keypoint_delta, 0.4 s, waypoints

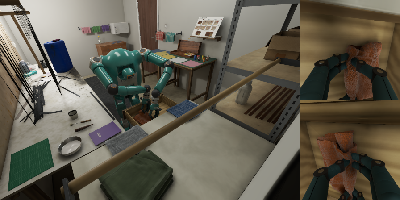R -90 802 1026, -13 97 -21, 72 24 65, 1, tips 0 -9 143, 12 9 145, -12 10 146. L -10 802 930, -12 97 -20, -80 -21 -56, 3, tips 0 11 144, 12 -9 144, -12 -10 145. Base. Camera 1554, -3 54 84, 100 5 0

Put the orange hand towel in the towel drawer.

R512508508499500500492499494t500518491i500484493m500484492 L511508508501500500494499495t500481490i500513494m500513494 B500500500
